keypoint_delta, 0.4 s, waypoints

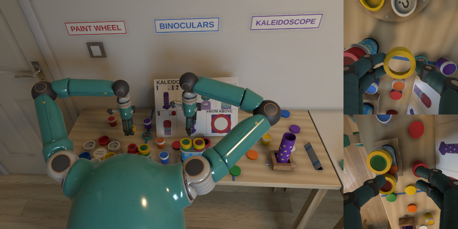R 26 780 787, 0 100 0, 20 0 98, 48, tips 0 -33 146, 12 32 147, -12 32 147. L -256 843 862, 0 100 0, -2 0 100, 41, tips 0 29 145, 12 -30 146, -12 -29 146. Base. Camera 984, -5 67 75, 100 7 0

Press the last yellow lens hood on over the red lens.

R500501500499499496501499505t500500500i500500500m500500500 L512483419509501483491500514t500466485i500530490m500529489 B500500500
